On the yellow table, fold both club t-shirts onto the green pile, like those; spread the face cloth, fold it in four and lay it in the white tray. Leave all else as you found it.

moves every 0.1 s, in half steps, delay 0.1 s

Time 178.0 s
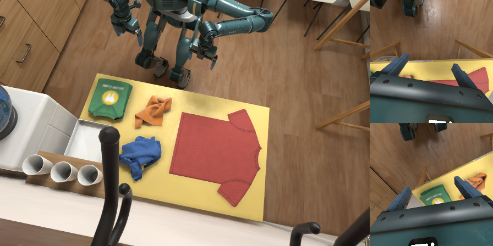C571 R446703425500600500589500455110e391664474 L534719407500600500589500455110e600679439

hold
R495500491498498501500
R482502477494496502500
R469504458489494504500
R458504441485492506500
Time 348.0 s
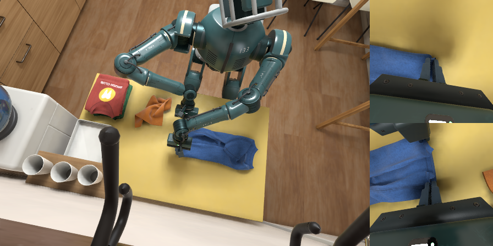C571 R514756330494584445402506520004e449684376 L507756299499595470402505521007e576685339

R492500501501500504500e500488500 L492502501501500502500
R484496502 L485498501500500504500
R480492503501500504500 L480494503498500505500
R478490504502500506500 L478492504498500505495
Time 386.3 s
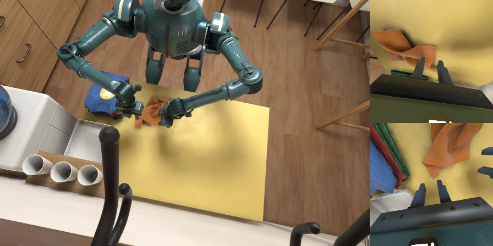C571 R451736338498600492598500479030e392687387 L484741337463593508479500402031e573668353

R501508497 L498506501
R502518493 L496512501500500500497
R503528490502500499500 L494520502
R504534488 L494524502
R504538488503500501500 L493528503
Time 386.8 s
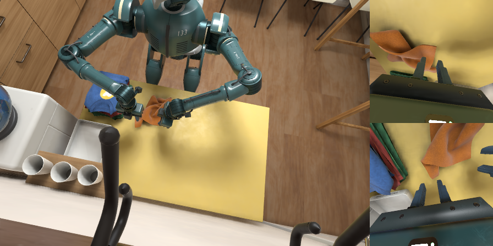C571 R451739337499600492598500479030e392689386 L483743337463593508479500402028e572669352

R504538488503500501500 L493528503
R503538492502500499500 L494528502
R501538497502500499500e502512499 L496530501
R501540497502500499500e502510499 L498530501
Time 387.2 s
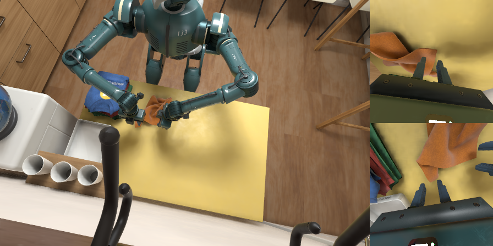C571 R452748335498600494598500479030e395693385 L482749338464593508479500402028e570672351

R501538497 L498528501e492508497
R500530500 L498522501e490502497
R498520501 L500516500e495504498
R500512500
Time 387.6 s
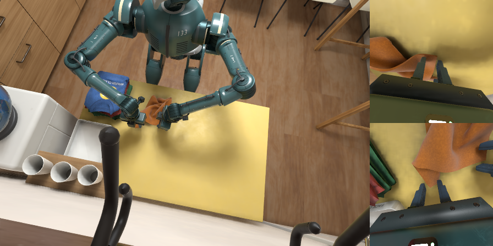C571 R452756334499600495598500479030e395695384 L481756338464593508479500402028e568674350

R500504500 L500504500
R500502500500500500497
hold
hold
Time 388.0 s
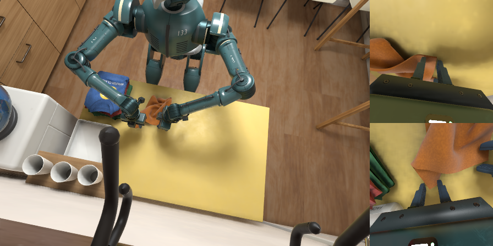C571 R452757334499600495598500479027e395696384 L481756338463593508479500402028e568674350

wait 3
R498504501 L502506499
hold
hold
R500502500
hold
hold
R500504500
R500506500
hold
hold
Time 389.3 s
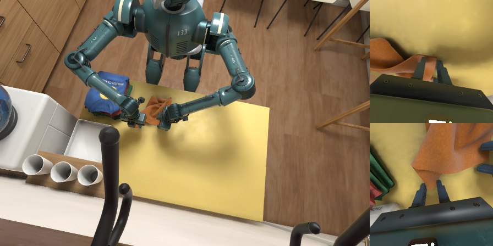C571 R452757334499600495598500479027e395696385 L481756338463593508479500402028e568675350

R502504499500500500496 L501506502500500500494
R504504499500500500490 L501506504500500500490
R504504499 L502506506
R504504499501500502495 L502506506499500498493
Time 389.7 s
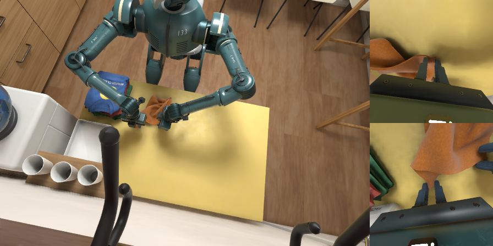C571 R453757334499600495598500479017e395696384 L481756339463592508479500402018e569675350

R506504498 L502506506
R506504498500500500496 L502506506500502500496
R506504500
R506506500500498500495 L504506505500500500495
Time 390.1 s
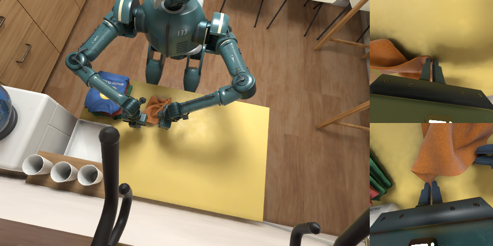C571 R454757334499600495598500478006e396696384 L481756340463592508479500402006e569674350

R506504498 L505506507
R506504498 L504506505
L501506504
hold
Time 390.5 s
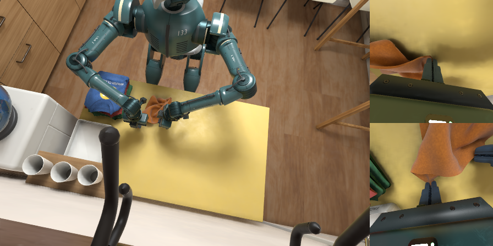C571 R455757334499600495598500479003e397696383 L482756340463592507479499402002e569674350

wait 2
R502494499500504500500 L510496498499500498500
R502480499499510498500 L519484493499500496500
R504462499497514499500 L527466486497498497500
R504450499496516500500 L534452483495498498500
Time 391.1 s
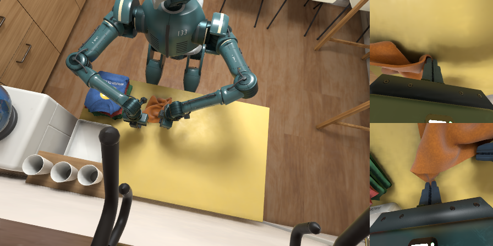C571 R455755334499600495597500476003e397695383 L484755340464593507479499402002e571673350

R506446498496514500500 L537448479495498498500e535470519
R505448496498516501500 L535450480495498498500e533472519
R504450494497520499500 L531454481495498498500e531476518
R505456496494522496500 L529458480493498498500e524478517
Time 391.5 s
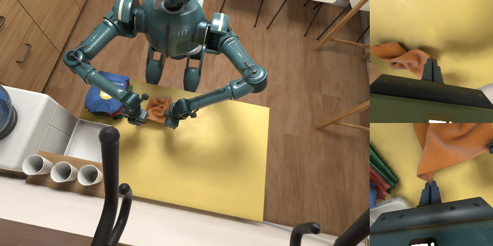C571 R456742333498600492593499463003e397689383 L492742335465594502481495402002e580666355

R502460495492526495500 L526460479490498497500
R503460490492530495500 L526460477490498495500
R504458488492530495500 L524460474488498496500
R504458488491530493500 L525458471489496498500
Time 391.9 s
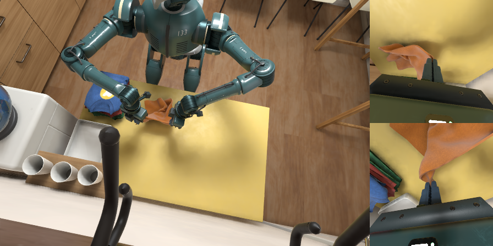C571 R456734332500599487585493448003e397686383 L498734331467594496482490402002e584662358

R504456488491532493500 L525456471490496497500
R503456486492532495500 L523454470488496496500
R504454483490530495500 L520454469488498496500e510478515
R504454481489530494500 L520454469489498498500e506478515
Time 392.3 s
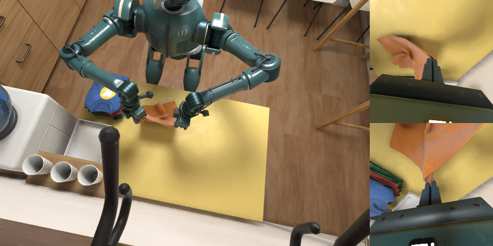C571 R457725329500598480570486430003e397682383 L503725325469594487484482403002e588659362

R502456482490530491500 L518456469490496497500
R502458484490530491500 L515458473490496497500
R502460484492528490500 L512460474489498498500
R504462481491528488500 L512462474489498498500
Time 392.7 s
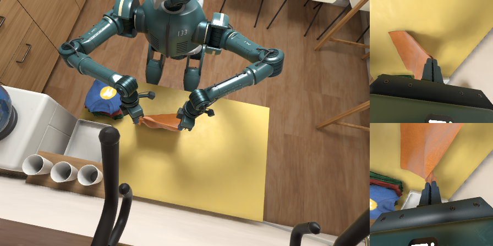C571 R458714325500596472549475416003e399677383 L507714318472593478486473405002e589654365

R503462480491530486500 L509464473489498498500
R501462480489528487500 L506464472489498498500
R501462480489528487500 L506462472489498498500
R500462478491528486500 L506462470489498498500e491482505
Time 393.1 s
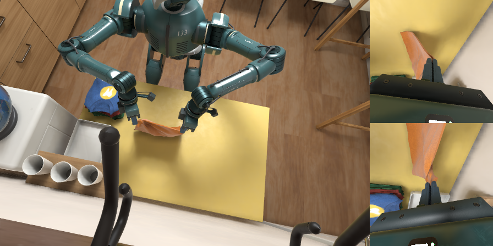C571 R459706321502594466530466411003e400675383 L509706312473592471487467407002e589653366

R499462475491528486500 L506462470489498498500
R499462475489528487500 L503460469489498498500
R501460474489528487500 L503460469490498497500
R500460472491528488500 L500460468490498497500
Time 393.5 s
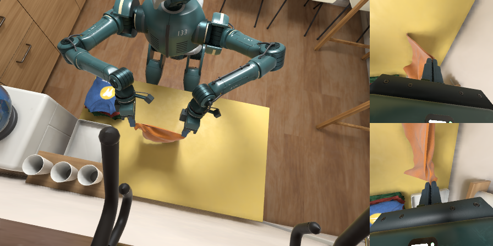C571 R459698316504591458506458410003e401672383 L510698306475590463487459410002e587650367

R498458473491530486500 L500458466489498498500
R498458473489528487500 L500460468489498500500
R500468478492522490500 L501468474491498499500
R500478483495516493500 L500478483493498498500e488488502
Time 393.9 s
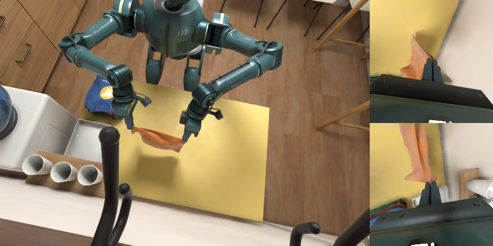C571 R458689310502587451483452414003e404668382 L510689299477587456488453413002e584648366

R499488492497508497500 L499488492e493490505
R499496498
hold
hold
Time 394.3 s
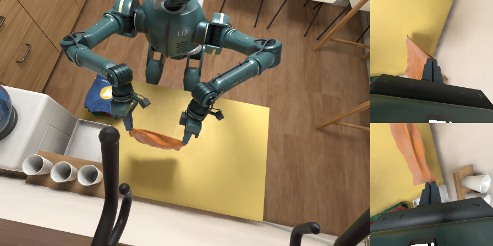C571 R458686307501586449475451417003e406667381 L510686296478586454488450414002e583646367

hold
hold
hold
hold
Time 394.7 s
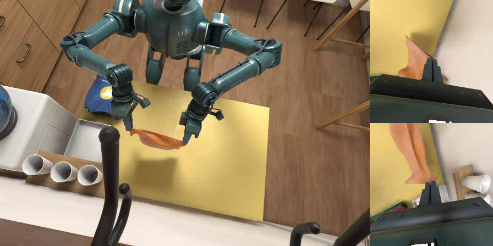C571 R458686307501586449475451417003e406667381 L510686296478586454488450414002e583646367

hold
hold
hold
hold
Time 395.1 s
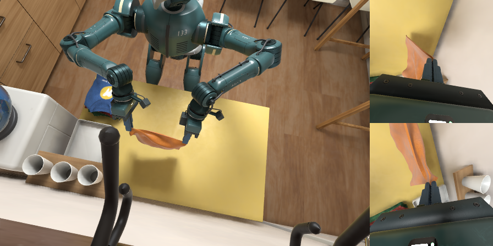C571 R458686307501586449475451417003e406667381 L510686296478586454488450414002e583646367

hold
hold
hold
hold
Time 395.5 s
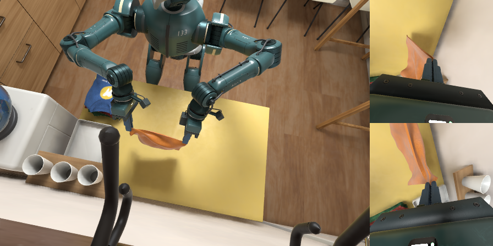C571 R458686307501586449475451417003e406667381 L510686296478586454489451414002e583646367

hold
hold
hold
hold
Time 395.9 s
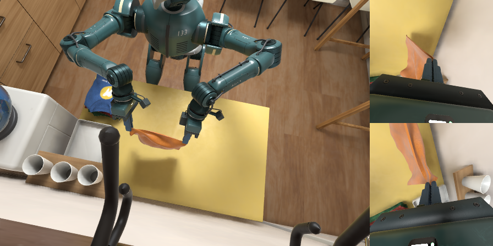C571 R458686307501586449475451417003e406667381 L510686296478586454489451414002e583646367

hold
hold
hold
hold
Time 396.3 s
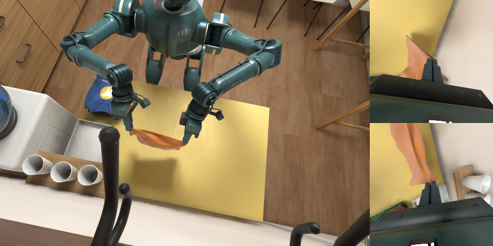C571 R458686307501586449475451417003e406667381 L510686296478586454489451414002e583646367

hold
hold
hold
hold
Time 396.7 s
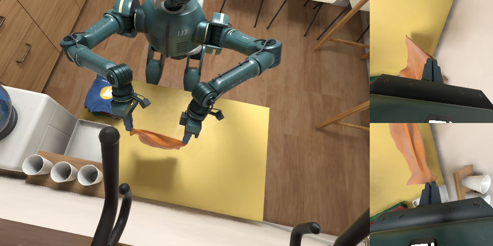C571 R458686307501586449475451417003e406667381 L510686296478586454489451414002e583646367

hold
hold
hold
hold
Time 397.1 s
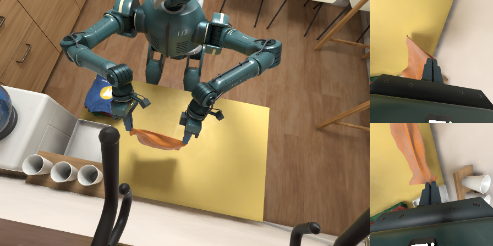C571 R458686307501586449475451417003e406667381 L510686296478586454489451414002e583646367

hold
hold
hold
hold
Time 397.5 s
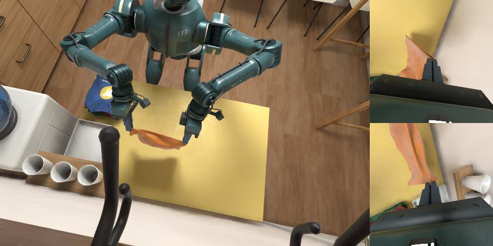C571 R458686307501586449475451417003e406667381 L510686296478586454489451414002e583646367

R504502488 L503500486
R508504471 L509502473
R513506456499502503500 L515508460498500501500
R514506447 L517508450
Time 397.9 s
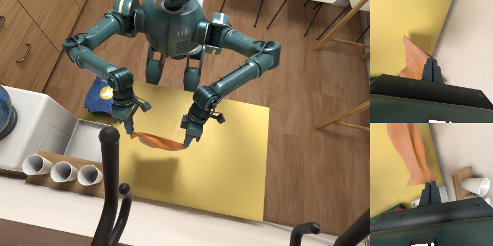C571 R460687302500586449475451417003e411667379 L512686291478586453489450414002e582648365

R515508445497500503500 L518510446496500501500
R515512443497500503500 L518512446
R515516443497500503500 L518516446e483514485
R514522447498500505500 L517522449496498500500
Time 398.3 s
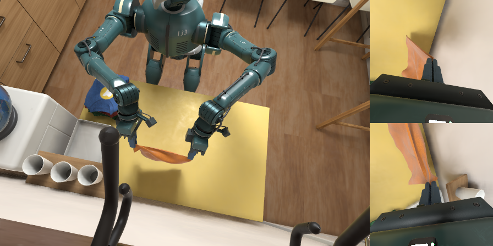C571 R463689289498585448477449417003e423667375 L516689279477585453489449415002e579652361

R508534459497502503500 L509534462
R502548471497502503500 L503548473
R498556484 L498556484498500501500
R500558494 L500558494
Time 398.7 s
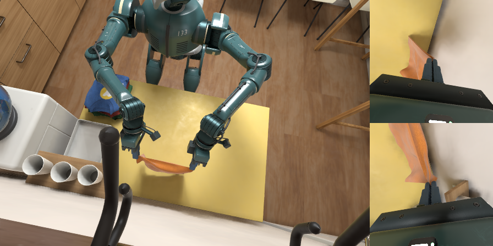C571 R464699283496585447478448418003e428671373 L517699273477584451489448415002e577657358

R501556508 L504556509e515510501
R504550522 L505552524
R505542536 L508540538
R509538546 L512538547
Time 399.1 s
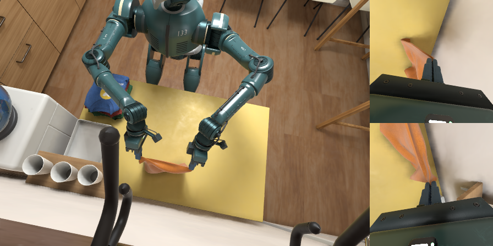C571 R465709286496584447478447418003e423676373 L518709276477584450489447416002e580659358

R510536548 L510536548
R510538548502500499500 L510538548502500499500
R510540548 L511538545
R511538545502500499500 L511538545503500501500
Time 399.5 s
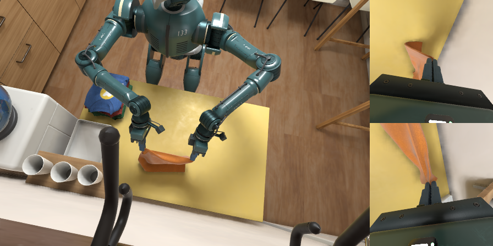C571 R467719298496585447478448418003e413681375 L520718287478584451489448416002e590660362

R511538545502500499500 L510538548504502500500
R510538548504500499500 L510538548e530520510
R510538548 L510538548502500499500
R511538545 L512536547502500499500
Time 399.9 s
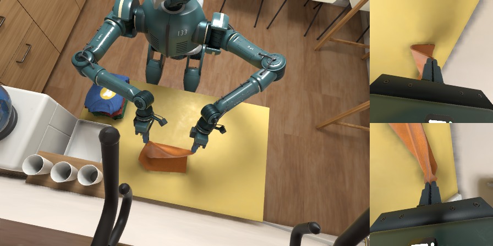C571 R469726307497585448478449417003e410683376 L522726297477585452489449415002e595663364

R512538547502500499500 L512536547
R510536548504500499500 L510538548502500499500e523522510
R510538550 L510538550504500499500e525530510
R510536548504500500500 L512536549506500498500
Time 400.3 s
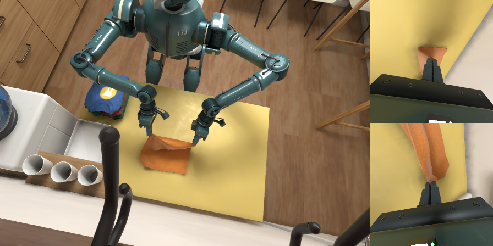C571 R472734317497586450477450416003e406687378 L525734307478586454489450414002e600667367

R510536548506500500500 L510536550
R510538550 L510536548504502499500
R510536550504500499500 L510536548506502500500
R512534549506500498500 L512536549506500500500
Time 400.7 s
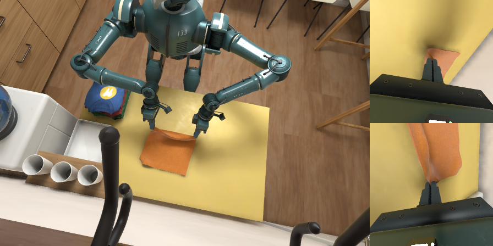C571 R474742328498588452478453415003e405691378 L527742318478587457487453412002e605671369

R510534550508500499500 L513534551506500498500e522532513
R511534551508500499500 L511532551506502498500e518530513
R512534553508500499500 L511532551508500499500
R511530551508500499500 L511530551508500499500
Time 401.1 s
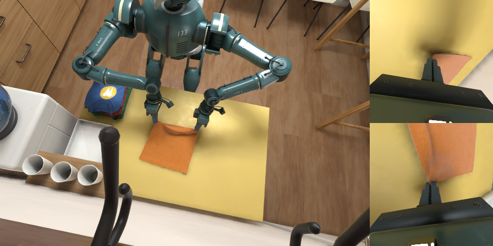C571 R476750339499590457477457412003e404695379 L530750329479589461487458410002e609677372

R509524541509500496500 L510524543507502497500
R508516531507500497500 L508518531507502497500
R505508518 L503510518
hold
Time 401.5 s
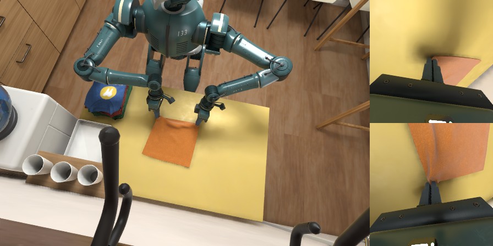C571 R478754348500592461477462410003e404699379 L531754338480592466485463408002e612680374

R500502500502500499500
hold
hold
R500498500503498501510 L500498500502500499510
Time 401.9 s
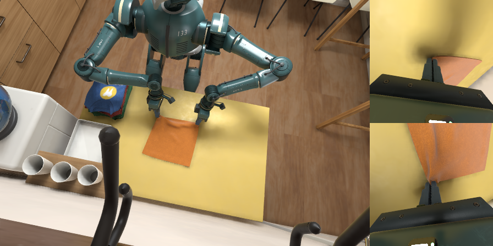C571 R478755348500592462477463410003e404699379 L531755338480592466485463408002e612680374

R501498502506498500514 L501498502506500500514
R501500504506500498500 L501500502506502500500
R500502506507500497510 L501500502506502500506
R501500508510500498500 L500500506509502496500
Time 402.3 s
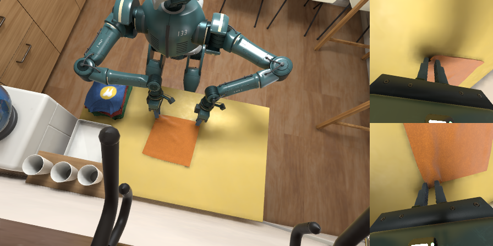C571 R478755348501594465477466409021e404699379 L532754338480593470485466407020e611679374

R503500514514500497500 L502500510513502495500
R506502528519498495500 L505502519519502495500
R508502538524496495500 L508502531524502495504
R508494531525498497500 L506494528524504495500
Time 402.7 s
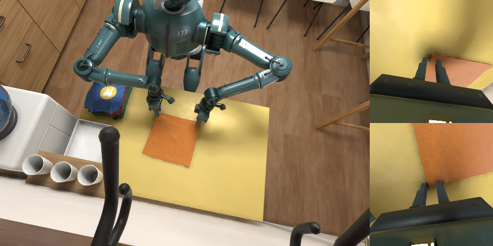C571 R479755353504597477478479405024e404700380 L532755342483597482482479404025e610678373

R505484518520498497503 L504484516521504492500
R500474504515498499500 L501474502512502493500e486476491
R498464494 L498466494507500495500
R498462490503500501500 L499464492503500497500
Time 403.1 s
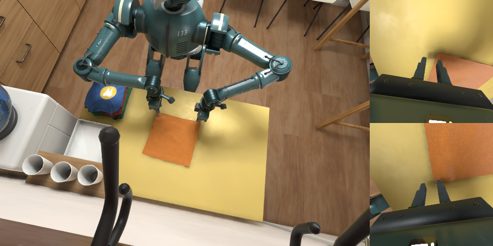C571 R480749356506599491479492403027e404697379 L533749344487599495480492402026e608674372

R498466488503500501500 L498466490501500497503
R498478490 L497478493
hold
hold
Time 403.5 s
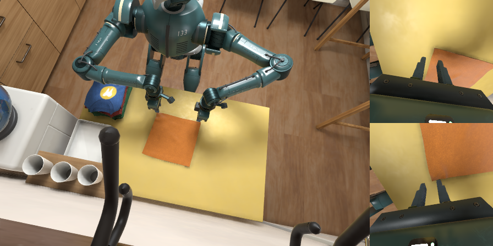C571 R480744354505600492479493403027e405695379 L532744343488599495480493402029e607672372

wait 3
R497496486 L496494484
R490488469503502501500 L493488464501502497500
R485482450 L487484443
R482480436503502501500 L484480431500502496500
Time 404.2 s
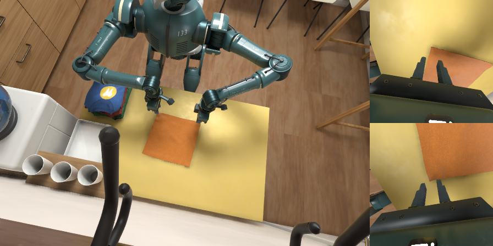C571 R479743351505600492478494403027e405694378 L532743339489599496479493402029e605672370

R480482431503502501500 L482482425500502496500e453484467
R479484429503502501500 L481486422500502496500
R479488429501502502500 L481490422500502496500
R481492428501504504500 L481492424500504496500
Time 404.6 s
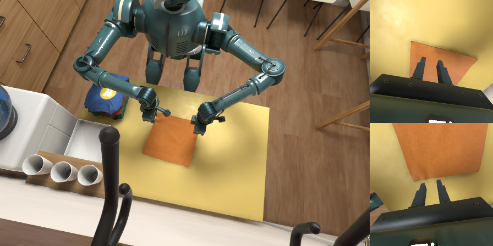C571 R475739336504600495477496403027e408691377 L528739323492600497477495403029e595669362

R481498428503504503500 L481498424500504496500
R479504429503504501500 L481502422500504496500e434504468
R479510429501506502500 L481510424500504496500
R480514431501506502500 L481514424500504496500
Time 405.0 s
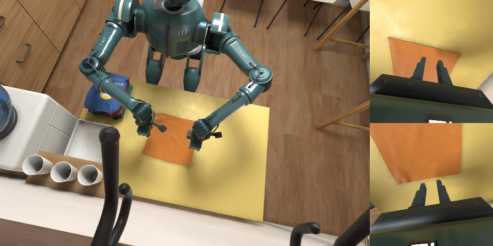C571 R470739320502600497474498403027e416690374 L524739306495600499474498403029e582670355

R481520428503504503500 L481522424500504496500
R482526430503504503500 L480524426500504494500
R486524447501504502500 L487522443
R490518463499504503500 L491518461499502498500
